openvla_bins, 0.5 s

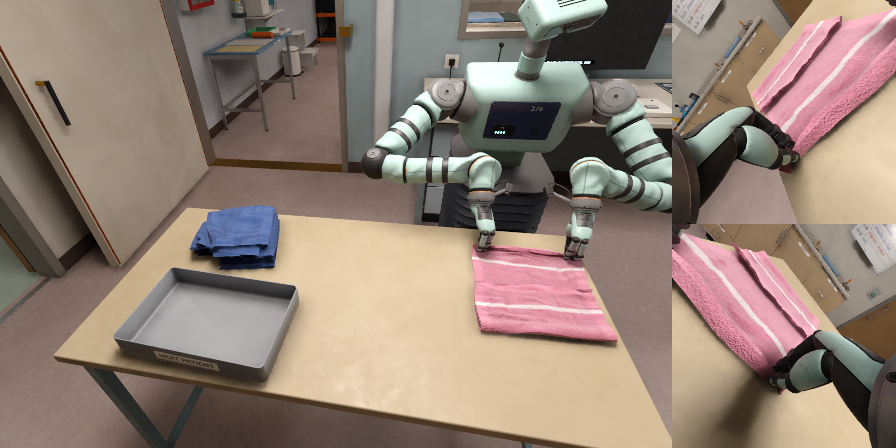R 382 61 949, 4 82 57, -13 57 -81, 0, tips 13 30 105, 18 42 105, 3 42 105. L 584 78 907, 3 82 57, 26 -56 79, 0, tips 13 -30 105, 18 -44 106, 3 -41 105. Base. Camera 653, -5 -80 -60

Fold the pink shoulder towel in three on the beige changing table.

127 128 124 128 128 128 0 128 128 128 128 128 128 128 127 128 127 128 125 128 128 128 0 128 128 128 128 128 128 128 128 128 128 128 128
